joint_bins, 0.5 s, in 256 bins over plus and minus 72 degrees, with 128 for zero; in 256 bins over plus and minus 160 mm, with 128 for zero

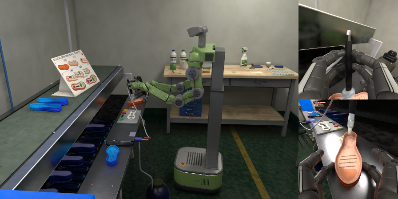R joints 12 -2 49 48 99 -98 38, 612 -77 31, 36 86 -35, 92 -39 0, 111, tips 18 -65 146, 18 62 147, -18 40 146, -18 -40 147. L joints -3 -14 60 70 62 -51 72, 681 33 209, 82 -57 -9, -54 -82 20, 9, tips 19 13 145, 18 -13 145, -18 -13 145, -18 15 146. Torso joints 580. Base. Camera -48 2258 869, 22 -92 -33, -97 -23 -1

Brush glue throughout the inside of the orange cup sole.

128 128 128 128 128 128 128 223 128 128 128 128 128 128 128 128 128 128 128 128 130 131 128 126 129 126 125 0 128 128 128 128 128 128 128 128 128 128 128 128 128 128 128 128
